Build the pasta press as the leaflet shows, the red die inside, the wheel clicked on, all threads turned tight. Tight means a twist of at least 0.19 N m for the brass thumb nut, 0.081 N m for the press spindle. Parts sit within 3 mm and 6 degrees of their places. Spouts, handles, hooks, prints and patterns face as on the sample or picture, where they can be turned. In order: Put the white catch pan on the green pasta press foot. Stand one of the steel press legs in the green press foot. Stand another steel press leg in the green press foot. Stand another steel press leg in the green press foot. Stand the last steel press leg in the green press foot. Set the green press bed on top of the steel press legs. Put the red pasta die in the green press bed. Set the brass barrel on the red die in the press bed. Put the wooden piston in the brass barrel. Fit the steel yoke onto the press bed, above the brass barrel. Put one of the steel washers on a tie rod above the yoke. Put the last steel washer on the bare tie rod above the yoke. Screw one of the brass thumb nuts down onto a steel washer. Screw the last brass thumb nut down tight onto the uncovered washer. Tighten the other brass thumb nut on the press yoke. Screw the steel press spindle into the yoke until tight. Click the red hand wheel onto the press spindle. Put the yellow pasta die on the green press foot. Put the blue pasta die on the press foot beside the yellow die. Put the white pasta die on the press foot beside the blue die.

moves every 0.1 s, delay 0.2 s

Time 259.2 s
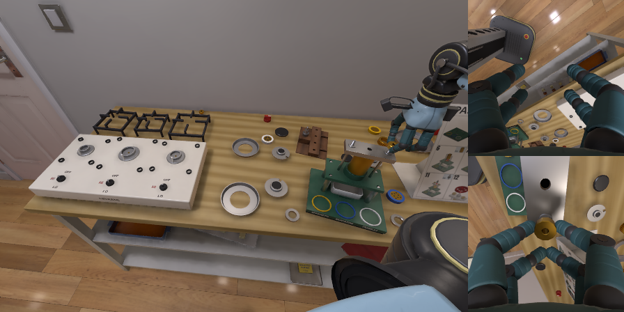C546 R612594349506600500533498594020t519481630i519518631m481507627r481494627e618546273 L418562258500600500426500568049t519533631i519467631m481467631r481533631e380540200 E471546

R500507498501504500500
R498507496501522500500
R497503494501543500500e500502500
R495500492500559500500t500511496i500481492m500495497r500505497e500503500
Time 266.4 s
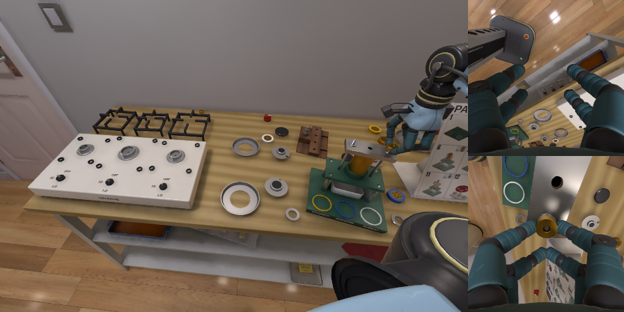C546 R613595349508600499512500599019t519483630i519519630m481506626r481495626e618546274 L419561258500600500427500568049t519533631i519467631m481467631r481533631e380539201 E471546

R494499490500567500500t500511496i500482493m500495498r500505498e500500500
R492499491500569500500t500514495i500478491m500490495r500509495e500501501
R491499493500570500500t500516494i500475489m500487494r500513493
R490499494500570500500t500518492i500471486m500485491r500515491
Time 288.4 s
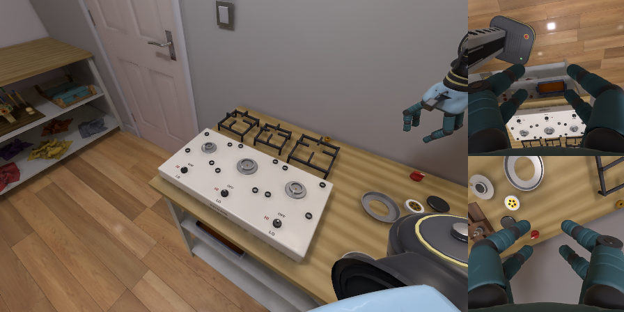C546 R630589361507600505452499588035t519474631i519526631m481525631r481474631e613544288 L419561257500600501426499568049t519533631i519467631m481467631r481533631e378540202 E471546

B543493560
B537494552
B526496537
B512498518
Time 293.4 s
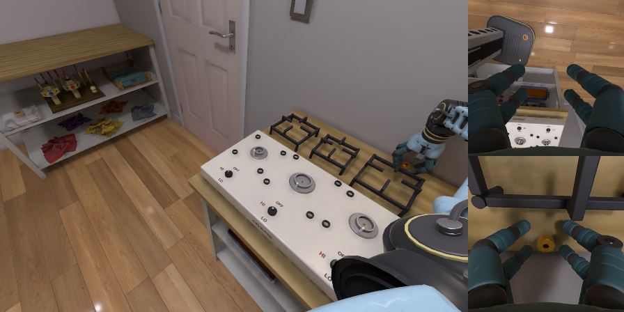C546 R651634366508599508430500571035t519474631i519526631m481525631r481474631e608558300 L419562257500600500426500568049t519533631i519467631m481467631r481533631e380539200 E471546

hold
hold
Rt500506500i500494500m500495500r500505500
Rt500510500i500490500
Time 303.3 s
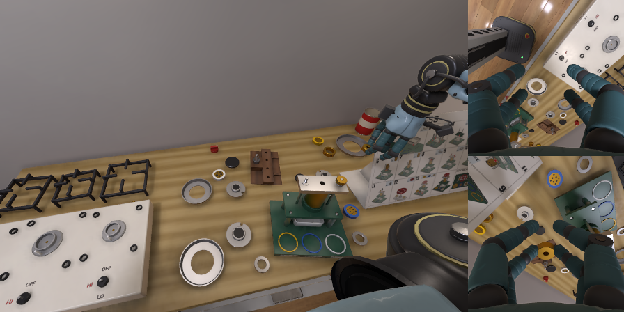C546 R601599351491599506451501413015t519484631i519516631m481517631r481483631e618540273 L418562257500600500426500568049t519533631i519467631m481467631r481533631e380540200 E471546

hold
hold
hold
R497499498500499500500m500470484r500532483
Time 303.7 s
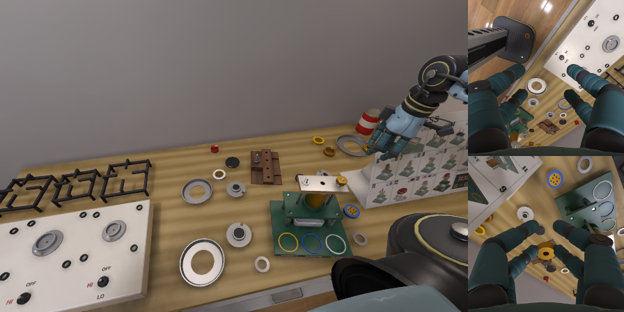C546 R601600352491599506451500413015t519484631i519516631m481517631r481483631e617540273 L419562257500600500426500568049t519533631i519467631m481467631r481533631e379540200 E471546

R486498494500493500500
R473497490500484500500
R462495486500473500500
R457494485500465500500
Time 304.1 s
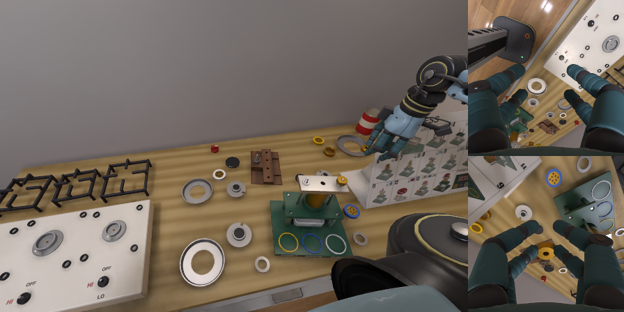C546 R598599350490599505458500409015t519484631i519516631m481517631r481483631e617540272 L419562257500600500426500568049t519533631i519467631m481467631r481533631e380539200 E471546

R455494485500461500500r500533483
R454495485500459500500r500533482
R454495485500459500500m500469484
R455495484500458500500e498509516
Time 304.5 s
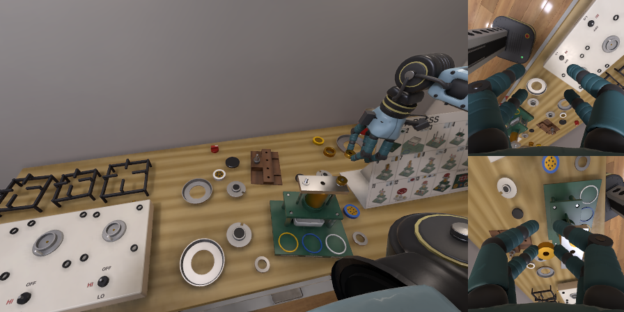C546 R582598346490599501500501400015t519484631i519516631m481517631r481483631e617541275 L419562258500600500426500568049t519533631i519467631m481467631r481533631e380539200 E471546

R455496484500458500500m500469483r500533482e497512520
R455497485500458500500
R455500485500459500500
R456505485499460501500
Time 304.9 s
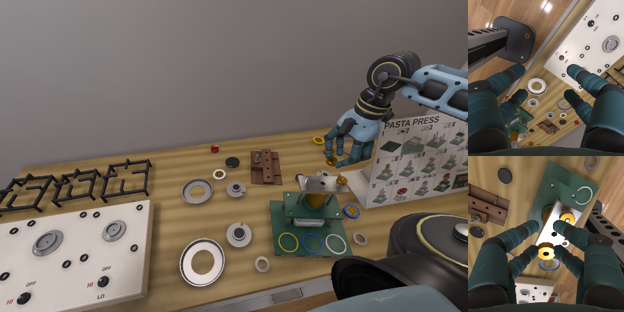C546 R567597341492600496548500413015t519484631i519516631m481517631r481483631e616544281 L419562257500600500426500568049t519533631i519467631m481467631r481533631e380540200 E471546

R464513487499466501500r500534481
R473518490500473501500m500468483
R485515494500484501500
R493508496
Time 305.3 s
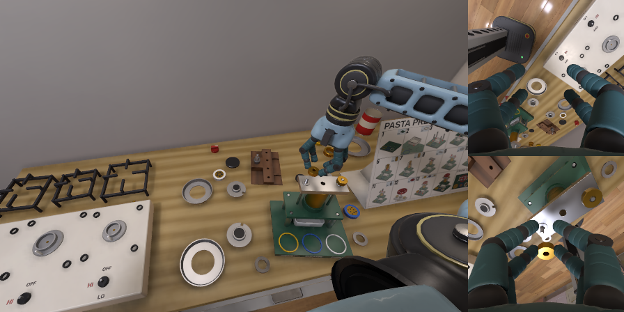C546 R554600337494600492580500441015t519484631i519516631m481517631r481483631e614548289 L419562257500600500426500568049t519533631i519467631m481467631r481533631e380540200 E471546

R498502498500498500500m500468482
hold
hold
R505502506
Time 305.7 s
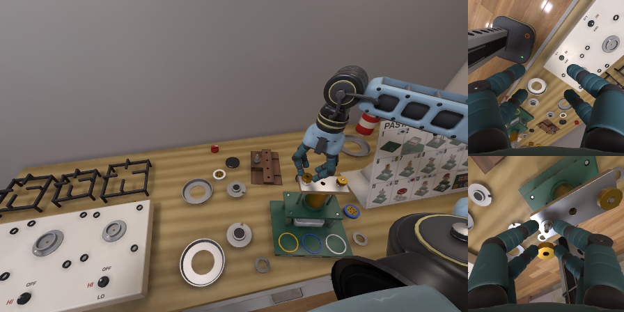C546 R552603336495600492584500446015t519484631i519516631m481517631r481483631e613548291 L419562257500600500426500568049t519533631i519467631m481467631r481533631e380540200 E471546

R510505512m500467482r500535480
R509507512
R506507506
R502507501
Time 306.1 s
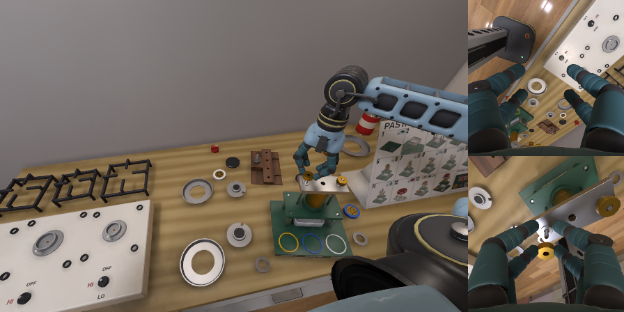C546 R554604339495599491584500446015t519484631i519516631m481517631r481483631e613549291 L419562257500600500427500568049t519533631i519467631m481467631r481533631e380540200 E471546

R500506499m500467481
R500504499
hold
Rr500536479
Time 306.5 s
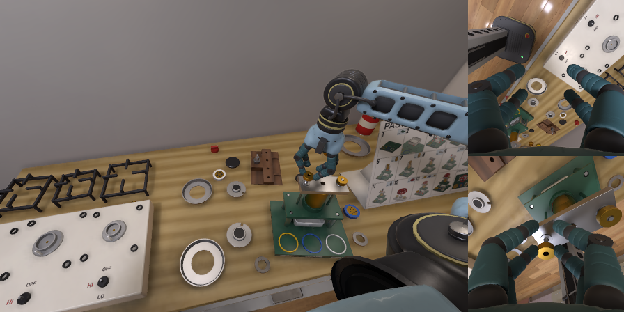C546 R554606340495600492584500446015t519484631i519516631m481517631r481483631e613549292 L419562257500600500426500568049t519533631i519467631m481467631r481533631e380540200 E471546

Rm500466481
hold
R500500498
R500503498
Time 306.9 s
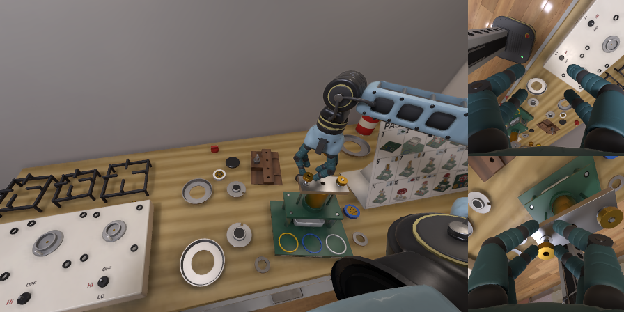C546 R555607340495600492584500446015t519484631i519516631m481517631r481483631e613549292 L419562257500600500426500568049t519533631i519467631m481467631r481533631e380540200 E471546

R500507498m500466480
R500506499
hold
hold
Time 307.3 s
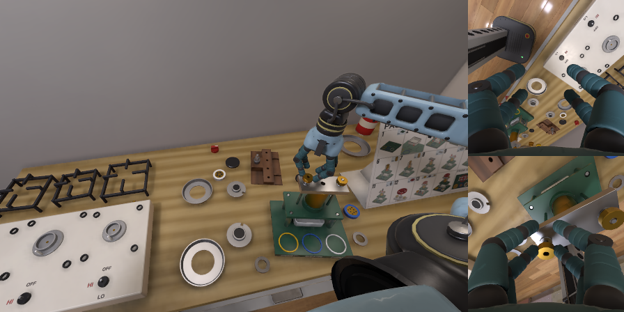C546 R555608340495600492584500446015t519484631i519516631m481517631r481483631e613549292 L419562257500600500427500568049t519533631i519467631m481467631r481533631e380540200 E471546

Rm500465480
hold
Rt500494500i500506500m500470482r500531481
Rt500492500i500508500m500473483r500528482
Rm500475484r500527483
Rm500476485r500526484
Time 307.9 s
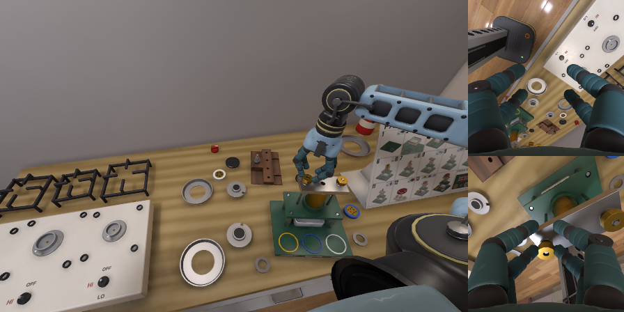C546 R555609340495600492584500446021t519481631i519519631m481517631r481483631e613549292 L419562257500600500426500568049t519533631i519467631m481467631r481533631e380540200 E471546

Rm500477487r500525486
Rm500477488r500523487
Rm500478489r500522488
Rm500479490r500521489
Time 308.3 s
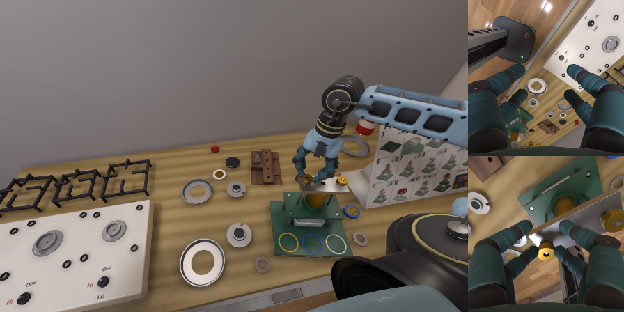C546 R554609340495600492584500446031t519476631i519524631m481518629r481484629e613549291 L419562257500600500427500568049t519533631i519467631m481467631r481533631e380540200 E471546

Rm500480490r500520490
Rm500481491r500519491
Rm500482492r500517492
Rm500483493r500516493
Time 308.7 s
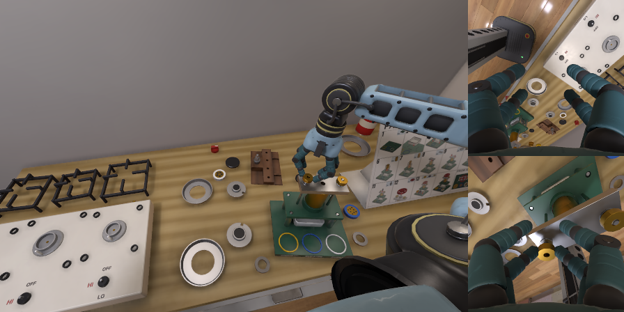C546 R555609340495600492584500446031t519476631i519524631m481518629r481483629e613549292 L419562257500600500426500568049t519533631i519467631m481467631r481533631e380540200 E471546

Rr500515493
Rm500485494r500514494
Rm500486495r500513495
Rm500487496r500512496
Rm500488496r500511496
Rm500489497r500510497
Rm500490497r500509497
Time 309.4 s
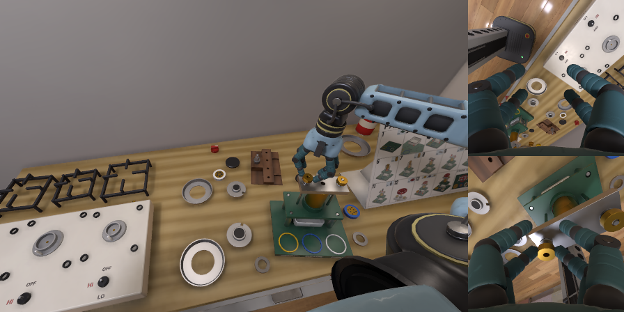C546 R555609340495600492584500446031t519476631i519524631m481518629r481482629e613549292 L419562257500600500426500568049t519533631i519467631m481467631r481533631e380540200 E471546

Rm500491498r500508498
Rm500492498r500507498
Rm500493498r500506498
Rm500494498r500505499
